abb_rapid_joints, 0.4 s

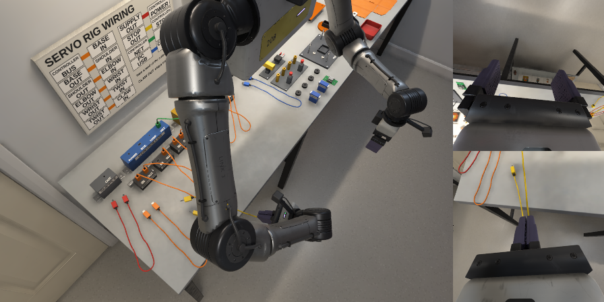R joints 38 35 -91 84 82 -99 39, 248 -241 880, -77 -22 -60, -27 96 -1, 1. L joints 11 25 -32 104 27 -99 36, 402 197 944, 0 0 -100, 0 -100 0, 94. Torso joints 572. Base. Camera 339 -540 1760, -32 40 -86, 79 61 0
T_ROB_R: MoveAbsJ [38.1,35.3,-91.1,83.8,81.9,-98.6,38.6], vmax, fine, tool0;
T_ROB_R: g_MoveTo 0.9;
T_ROB_L: MoveAbsJ [10.5,24.7,-32.4,104.3,26.7,-99.1,35.6], vmax, fine, tool0;
T_ROB_L: g_MoveTo 94.0;
Set_torso [572.0];
Set_base [0.0,0.0,0.0];

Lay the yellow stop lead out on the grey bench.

T_ROB_R: MoveAbsJ [39.9,26.6,-93.3,76.9,80.3,-103.4,34.7], vmax, fine, tool0;
T_ROB_R: g_MoveTo 0.0;
Set_base [0.0,0.2,0.0];
